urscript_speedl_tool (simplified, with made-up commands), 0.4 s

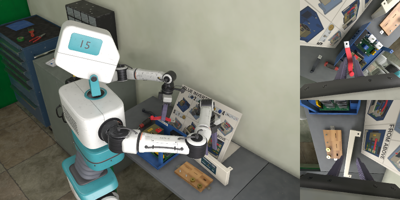R 269 1147 1165, 11 98 -16, 81 0 59, 52. L 35 1129 1421, -15 98 -10, 3 -10 -99, 20. Base. Camera 1285, -2 58 82, 100 4 0

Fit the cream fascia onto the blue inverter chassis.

right: speedl(in_tool([0.000, 0.000, 0.000, 0.00, 0.00, 0.00]), a=5)
right: rq_move(152)
left: speedl(in_tool([0.035, 0.134, 0.016, -0.21, -0.07, 1.32]), a=5)
left: rq_move(255)
set_base([0.000, 0.000, 0.000])
